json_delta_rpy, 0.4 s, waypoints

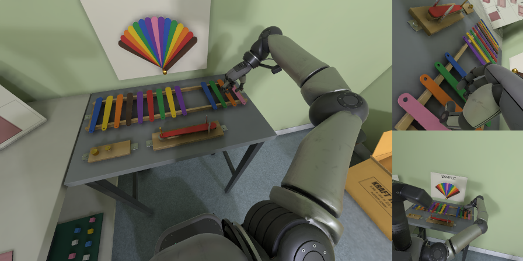R 508 -319 38, 0 0 -100, 10 99 0, 14, tips 15 21 91, 14 58 92, 5 36 62, -8 34 55. Base. Camera 121 -28 389, 58 -21 -79, -34 -94 0

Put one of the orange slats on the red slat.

{"arm": {"position": {"x": 7.8, "y": 1.3, "z": -25.9}, "rotation": {"roll": -0.1, "pitch": 0.0, "yaw": -0.1}, "grip": 0.18, "thumb": {"thumb_x": 0.0, "thumb_y": 1.9, "thumb_z": 0.0}, "index": {"index_x": 0.5, "index_y": -2.0, "index_z": 0.0}, "middle": {"middle_x": 0.0, "middle_y": 0.5, "middle_z": -0.5}, "ring": {"ring_x": 0.0, "ring_y": 0.0, "ring_z": 0.1}}}
